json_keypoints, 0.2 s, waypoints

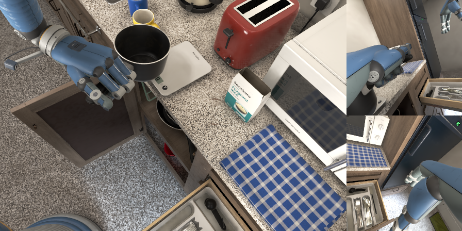R 591 112 699, 0 0 -100, 100 0 0, 154, tips 26 -17 196, 37 167 199, 7 168 200, -22 168 194. L 366 585 575, 49 -34 -80, -83 9 -55, 0, tips 105 -154 126, 40 -84 126, 9 -84 126, -21 -76 121. Camera 571 255 1237, -4 43 -90, 99 15 3
{"right": {"points": [590.7, 112.1, 819.2, 503.8, 111.6, 699.3, 677.4, 111.7, 699.1], "thumb": [26.3, -17.3, 196.4], "index": [37.1, 167.0, 198.5], "middle": [7.0, 167.8, 199.6], "ring": [-22.1, 168.4, 193.7]}, "left": {"points": [306.6, 625.2, 671.7, 357.3, 585.7, 569.9, 374.0, 583.9, 580.8], "thumb": [105.0, -153.9, 125.9], "index": [39.8, -84.2, 125.7], "middle": [8.9, -84.3, 126.5], "ring": [-21.2, -76.0, 121.4]}}

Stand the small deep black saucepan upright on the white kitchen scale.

{"right": {"points": [590.4, 110.8, 819.6, 503.5, 110.7, 699.7, 677.1, 110.7, 699.5]}, "left": {"points": [373.1, 645.2, 672.4, 427.8, 612.8, 570.2, 444.7, 611.6, 581.6], "thumb": [106.2, -152.8, 126.8], "index": [39.8, -84.4, 125.7], "middle": [8.9, -84.4, 125.6], "ring": [-21.3, -77.2, 120.4]}}
